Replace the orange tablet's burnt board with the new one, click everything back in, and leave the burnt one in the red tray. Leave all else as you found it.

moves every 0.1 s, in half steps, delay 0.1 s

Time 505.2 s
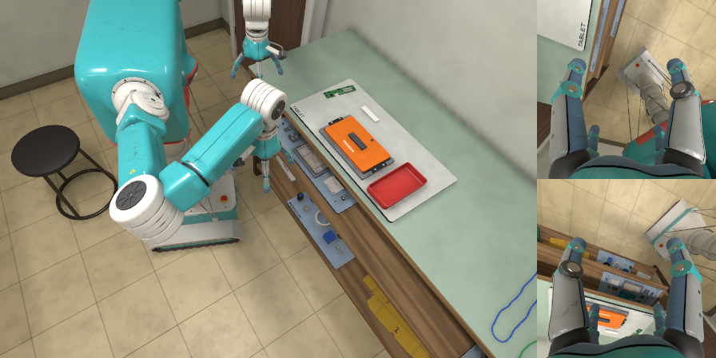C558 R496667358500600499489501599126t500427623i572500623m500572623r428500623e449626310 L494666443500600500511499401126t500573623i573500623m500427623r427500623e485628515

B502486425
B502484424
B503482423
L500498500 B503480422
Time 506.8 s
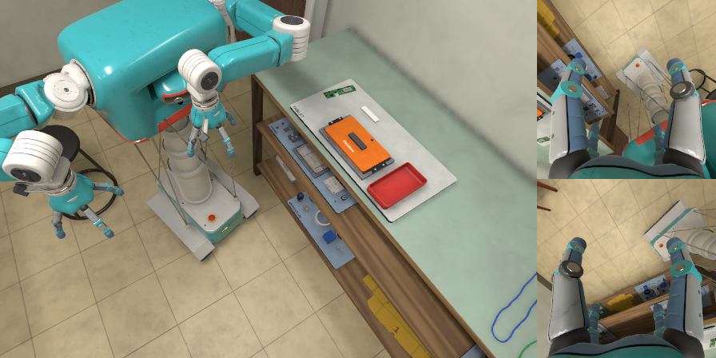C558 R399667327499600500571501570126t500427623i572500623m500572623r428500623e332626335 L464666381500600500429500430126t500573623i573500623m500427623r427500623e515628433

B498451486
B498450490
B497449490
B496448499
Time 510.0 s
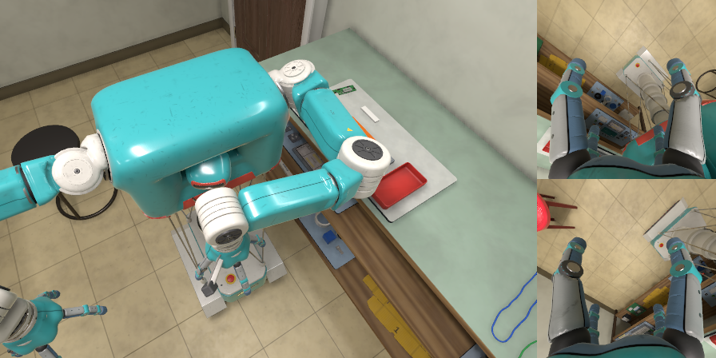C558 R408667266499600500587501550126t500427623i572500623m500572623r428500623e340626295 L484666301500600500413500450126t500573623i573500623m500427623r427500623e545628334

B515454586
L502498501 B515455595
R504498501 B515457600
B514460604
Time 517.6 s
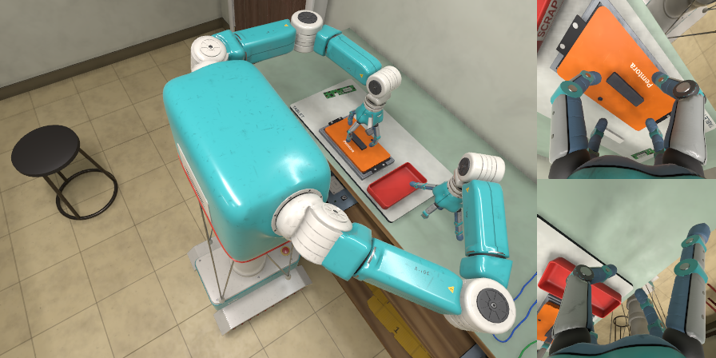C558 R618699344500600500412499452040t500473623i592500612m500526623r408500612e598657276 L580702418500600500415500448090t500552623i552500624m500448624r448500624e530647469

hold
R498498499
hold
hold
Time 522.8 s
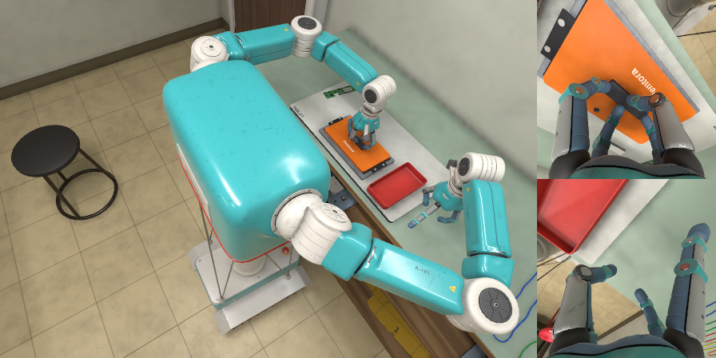C558 R618698344500600500552500415040t500473623i592500612m500526623r408500612e598655276 L580710417501600500414501448009t500510621i537500622m500487622r460500622e529652469

L498500499
L498494499
L498490499
L498484499
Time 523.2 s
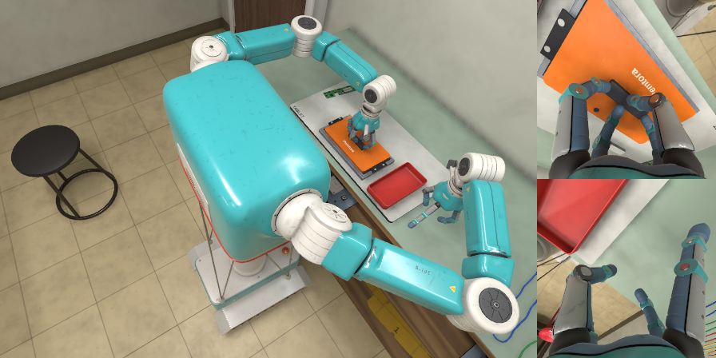C558 R618699344500600500552500415040t500473623i592500612m500526623r408500612e598655276 L580709417501600500414500448009t500510621i537500622m500487622r460500622e529652469

L499480498
L499476498
hold
hold
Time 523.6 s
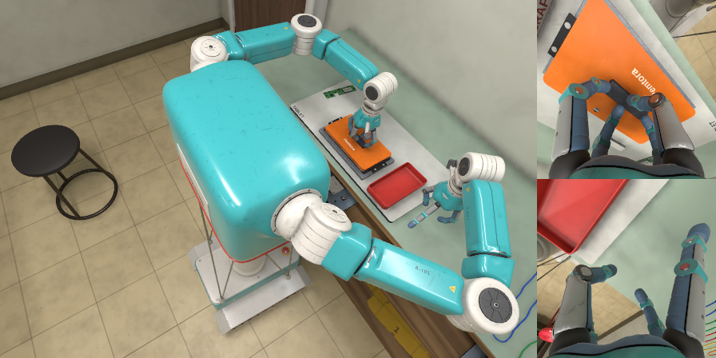C558 R618698344500600500552500415040t500473623i592500612m500526623r408500612e598655276 L580707417501600500414500448009t500510621i537500622m500487622r460500622e529650469

hold
L498496499
R495498503 L497494503500498500500
R487500523 L497488520500494500500
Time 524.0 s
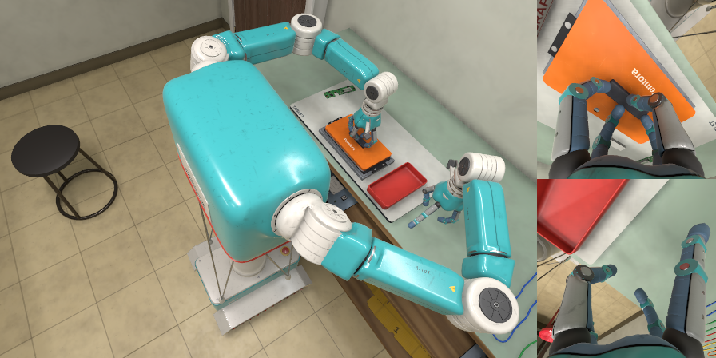C558 R618698344500600500552500414040t500473623i592500612m500526623r408500612e598655276 L580706417501600500414500448009t500510621i537500622m500487622r460500622e529650469

R478502550 L494482544502488501500
R466504576 L492486575500478500500
R460506591 L488494594500472500500
R458508598 L488496604500470500500
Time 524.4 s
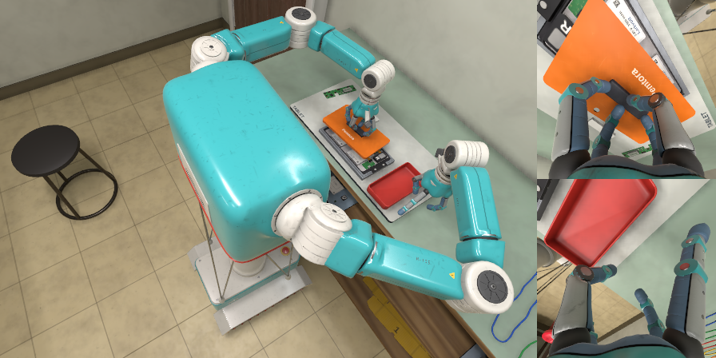C558 R613700357500600500552500415040t500473623i592500612m500526623r408500612e601657284 L579704430501600500422500438009t500510621i536500622m500487622r460500622e526649476

R458508598e517498594 L487496606500470500500
R456506598e512488597 L488496604500470500500
R456506598e504500599 L488498604502468501500
R456508598500500500500e495510600 L489496605502468501500
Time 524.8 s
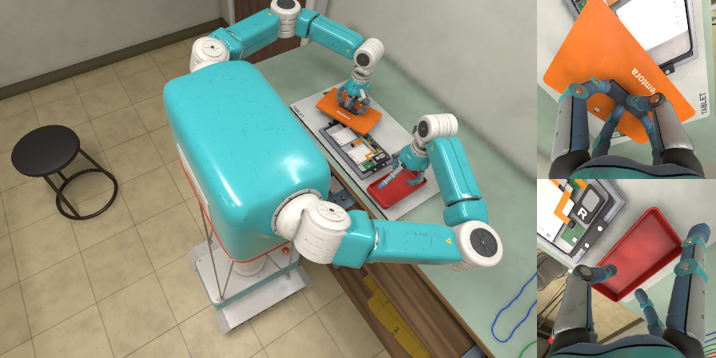C558 R604702379500600500552500414040t500473623i592500612m500526623r408500612e605658305 L576704453500600500438500422009t500510621i536500622m500487622r460500622e515648488

R457508596 L489496605500470500500
R456506598501500498500 L487498606500470500500
R456508598 L487498606500470500500
R459508596 L488496604500470500500
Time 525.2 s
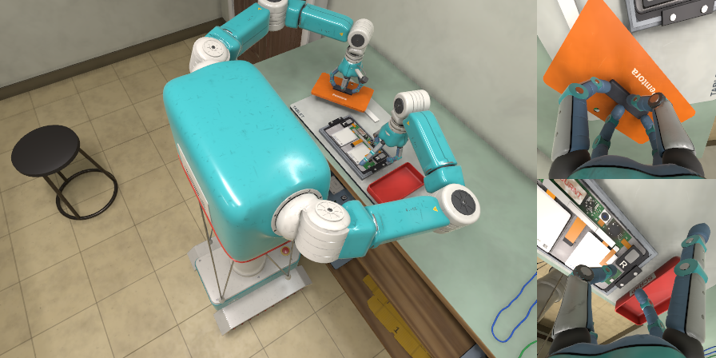C558 R595705401500600499552499414040t500473623i592500612m500526623r408500612e602659327 L574704477500600500458500409009t500510621i536500622m500487622r460500622e505647496

R460508593500500500500 L489496605502470501500
R467504574 L489496605502470501500
R475502551 L488496604500470500500
R487500525 L488496604501470498500
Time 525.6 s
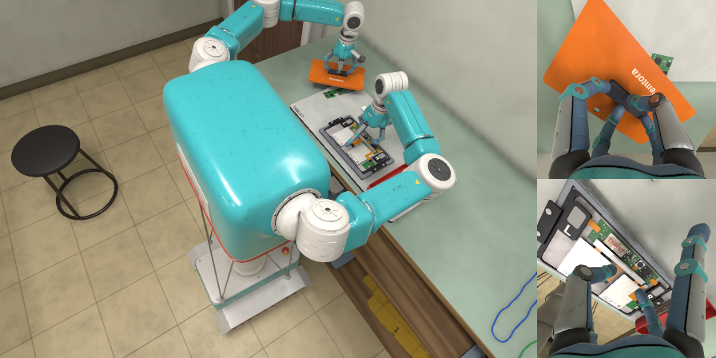C558 R587707419500600499552499414040t500473623i592500612m500526623r408500612e595659347 L571704500500600500480500402009t500510621i536500622m500487622r460500622e499647499

L489500599502470499500
L491514578502476501500
L493530554502484501500
L496542528500492500500
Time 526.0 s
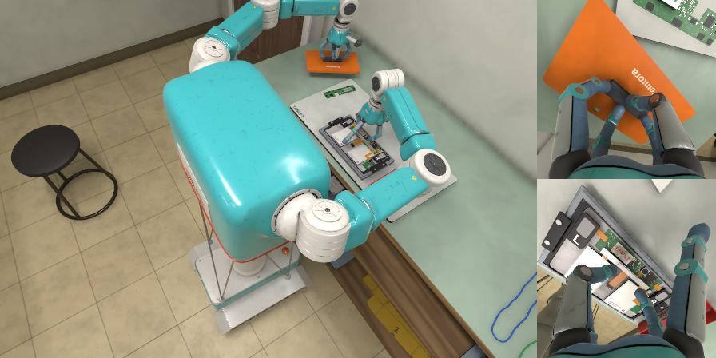C558 R586707421500600499552499414040t500473623i592500612m500526623r408500612e593658350 L569707520500600500500500400009t500510621i536500622m500487622r460500622e499648499

R498496499 L498544508
L498534499
L498520499
hold
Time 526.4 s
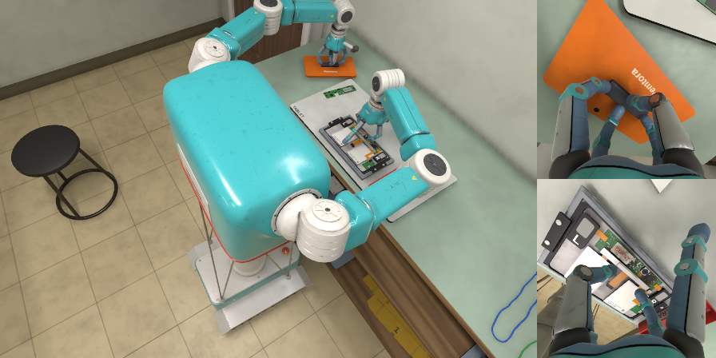C558 R586707421500600499552499414040t500473623i592500612m500526623r408500612e593658350 L569716522500600500502500400009t500510621i536500622m500487622r460500622e501653498

L499500498
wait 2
L498496499m500539461r546500476
L498494499t500487489i465500485m500527478r536500486
Lt500517502i492500499m500496498r511500499
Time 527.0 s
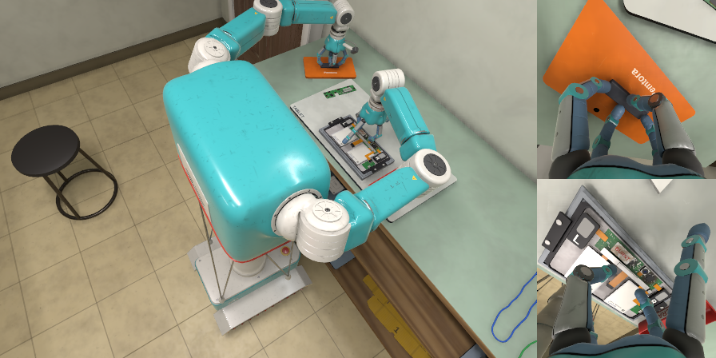C558 R586707421500600499552499414040t500473623i592500612m500526623r408500612e593658350 L569716522500600500502500400009t500510621i536500622m500487622r460500622e501653498

L501494498t500537503i513500501m500465501r490500501
R501502498 L501494498t500542505i516500501m500458501r487500501
R501508498 L498492499t500527500i517500500m500466501r485500500
R501512498498500499500 L498492499t500511499i508500500m500485499r493500500
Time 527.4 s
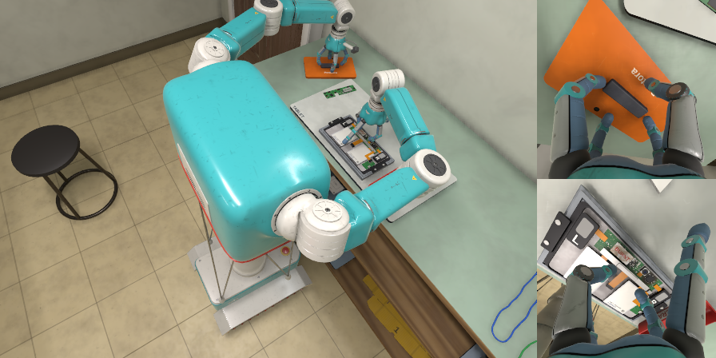C558 R586707421500600499552499414040t500473623i592500612m500526623r408500612e593658350 L569716522500600500502500400075t500545624i548500623m500457624r452500624e501653498

R498512499 L498490499r498500499
R499510498 L499488498i499500500
R499508498 L499482498i499500500
R499506498 L498474499
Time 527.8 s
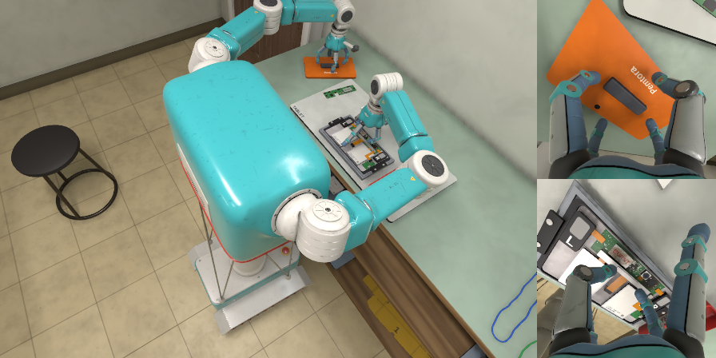C558 R586710421500600498552498415040t500473623i592500612m500526623r408500612e592660350 L569714522500600500502500400090t500551623i552500623m500448623r448500623e501653498

R498504499 L498468499
R500502500 L498466499
R500502500t500504500m500496500 L498470499
R498502499m500495500
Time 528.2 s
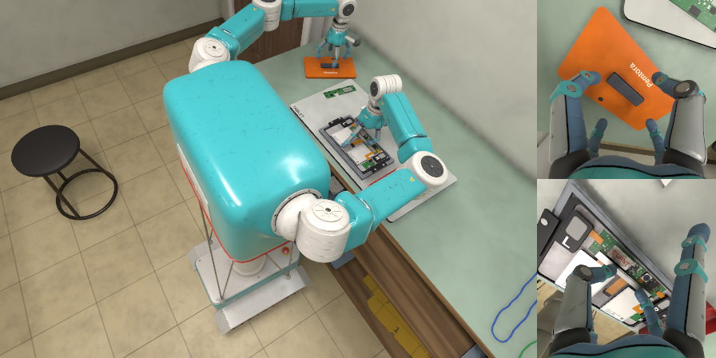C558 R586712421500600498552498415040t500474623i592500612m500526623r408500612e592661350 L569708522500600500502500400090t500551623i552500623m500448623r448500623e500650499

Rt500504500
R498500499t500504500m500495500 L499496498
Rt500504500m500500499
Rt500502499m500496498 L500496500
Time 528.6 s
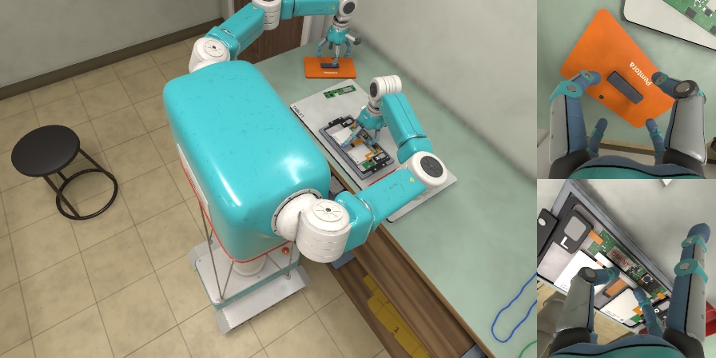C558 R586712421501600498552498415031t500479623i592500612m500523624r408500612e592661350 L569707522500600500502500400090t500551623i552500623m500448623r448500623e500649499

Rt500507497i502500498m500487495r498500498
Rt500512494i499500500m500478490r501500500
Rt500514493i497500502m500475488r503500502
Ri496500503r504500503
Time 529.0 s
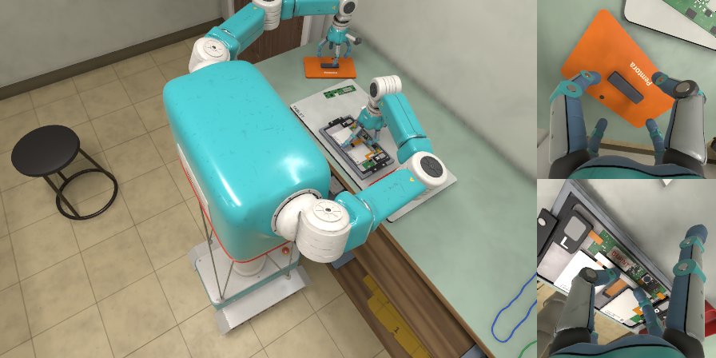C558 R586713421501600498552498415030t500480623i590500614m500523623r410500614e592661350 L569707522500600500502500400090t500551623i552500623m500448623r448500623e501649499

Ri498500502r502500502
Ri499500501r501500501
Lt500504501i507500500m500497501r494500500
Lt500510501i518500499m500490501r481500499
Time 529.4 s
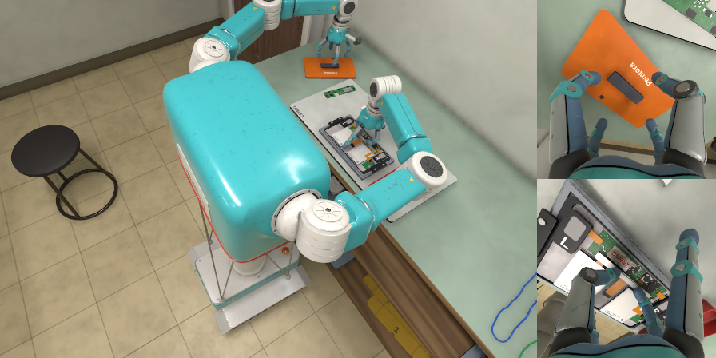C558 R586713421501600498552498415030t500480623i586500617m500523623r414500617e592661350 L569707522500600500502500400090t500552623i552500623m500448623r448500623e501649499

Lt500516501i536500491m500484501r469500494
Lt500516499i534500487m500484499r466500488
Li521500490m500489499r476500488
Lt500505499i510500493r486500491
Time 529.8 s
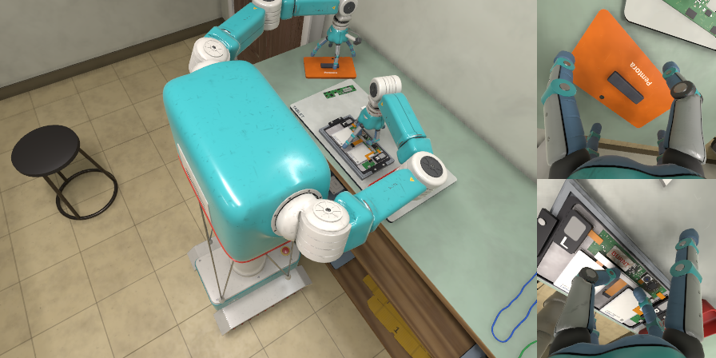C558 R586713421501600498552498415030t500480623i585500617m500523623r415500617e592661350 L569707522500600500502500400125t500570624i587500615m500431624r414500616e501649499

Li507500495r493500494
Lr496500497
Rt500518490m500471484
R498498499t500527481m500459469
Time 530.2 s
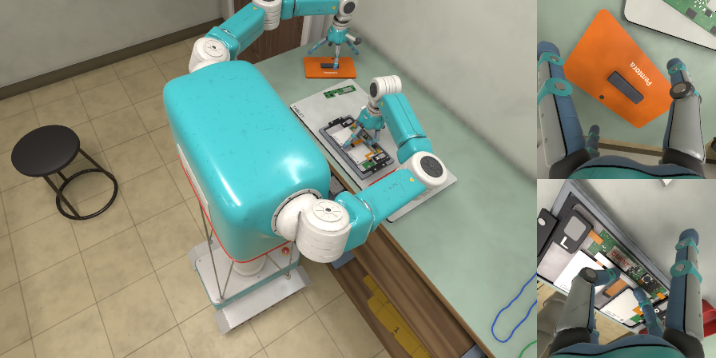C558 R586713421501600498552498415030t500480623i585500617m500523623r415500617e592661350 L569707522500600500502500400126t500573623i596500609m500427623r404500608e501649499

R498496499t500531477m500456462
R498494499m500455461
R498492499 L497496495t500496500m500504500
R498490499i499500500r501500500 L499496473500506500500t500488500m500512500
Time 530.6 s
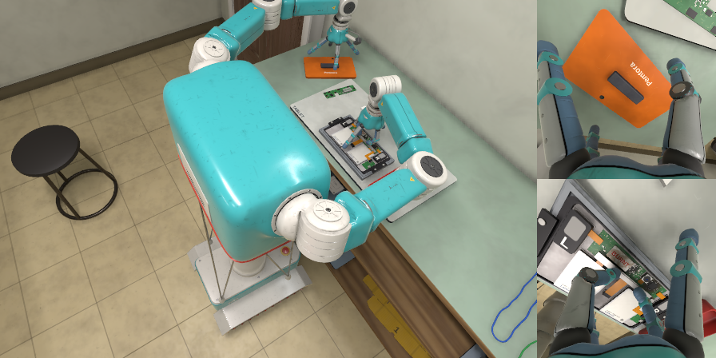C558 R586712421501600498552498415030t500480623i585500617m500523623r415500617e592661350 L569707522500600500502500400126t500573623i596500609m500427623r404500608e501649499

R498486499 L503498445500516500500t500488500
R501488498 L508498419500524500500t500490499m500510499
R501486496t500531477i496500502r504500502 L510498403500528500500t500493499m500510499
R509480490i494500503r506500503 L510496397501530498500t500495500m500511500
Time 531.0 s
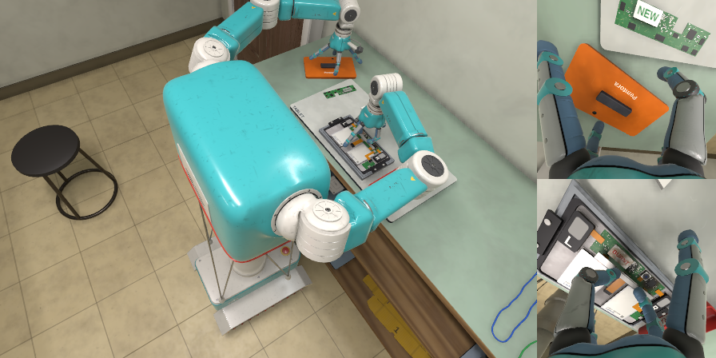C558 R586710421501600498552498415030t500480622i584500618m500523623r416500618e592660350 L571707508500600500489500401104t500558623i596500609m500441623r404500608e499649500

R520474481 L511496395501530498500t500495500m500512500
R544480460i495500502r505500502 L511496395500530500500t500494500m500512500
R566492442e529504440 L511498395500530500500t500493500m500512500
R578498430e529508431 L511498393500530500500t500492500m500512500
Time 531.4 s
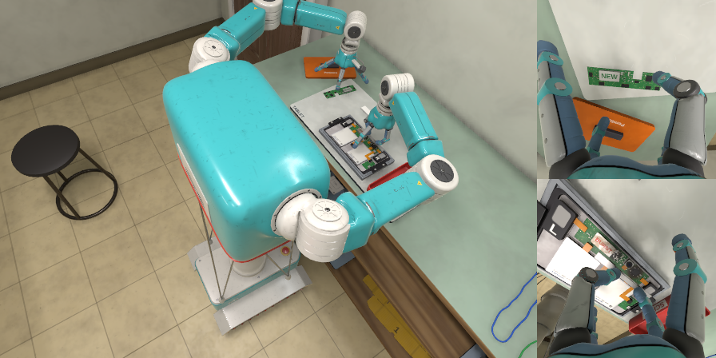C558 R594707415501600498552498415030t500480622i577500621m500523623r423500621e596658345 L573707486501600501466501406083t500551623i596500609m500455623r404500608e501649498

R580498429 L511496393498530499500t500492500m500512500
R579496431 L509496394498530499500t500492500m500505500
R579498431 L508498396500530500500t500490500m500505500
R580498429501500498500 L510498397500530500500t500489500
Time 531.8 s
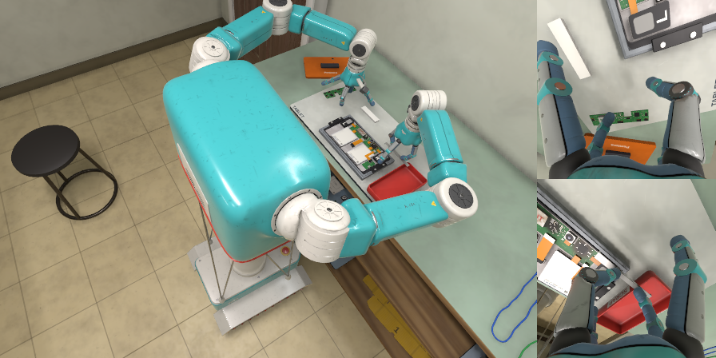C558 R611707399500600498552498415030t500480622i576500621m500523623r424500621e602658331 L576707462501600500445501416062t500541623i596500609m500466623r404500608e509649493

R580496429 L511498395500530500500t500492499i499500501m500515496r501500501
R578496430 L511496395500530500500t500498500i500500499m500501500r501500500
R579496431 L511496395500530500500t500493498i499500500m500509497
R579498431 L512496397501530498500t500499500i501500499m500494501r499500499
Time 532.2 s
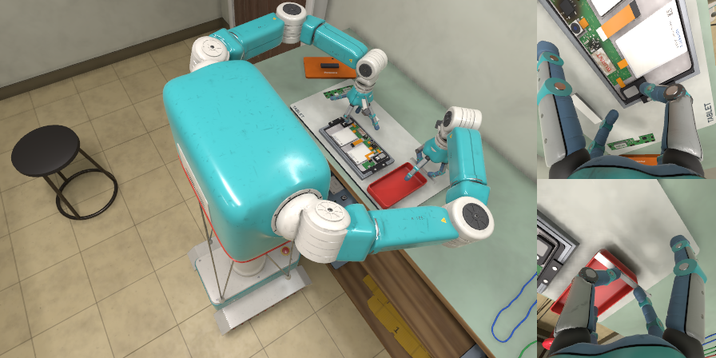C558 R629707384501600498552498415030t500480622i576500621m500523623r424500621e604657318 L579707440501600501428501431046t500533623i595500609m500473622r405500610e519650484

R579498431 L511498401501528498500m500495501r498500498
R579498431 L507498421500522500500t500502501r498500498
R577500432 L503498445500516500500r497500497
R558516448 L500498471
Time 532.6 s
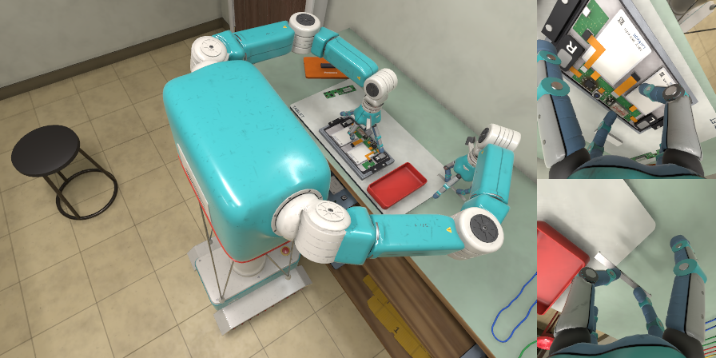C558 R647707369500600499552499415030t500480622i576500621m500523623r424500621e605655311 L581707420501600501416501446048t500531623i597500608m500470623r407500611e528650471

R539534465 Lr497500497
R517546484
R504546495
R498534499 L498496499
